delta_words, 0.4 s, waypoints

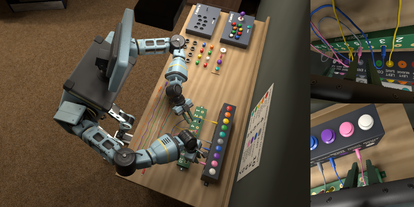R 217 1287 382, 35 92 -19, -46 -1 -89, 20. L 198 1308 619, 49 65 -58, 79 -5 61, 20. Base. Camera 1396, -1 87 49, 100 1 0

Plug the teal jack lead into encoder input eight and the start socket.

R left 71 up 10 tipnear 4 cw 24 tipright 2 L left 14 up 10 away 80 tipaway 21 cw 14 tipleft 4 B500500500
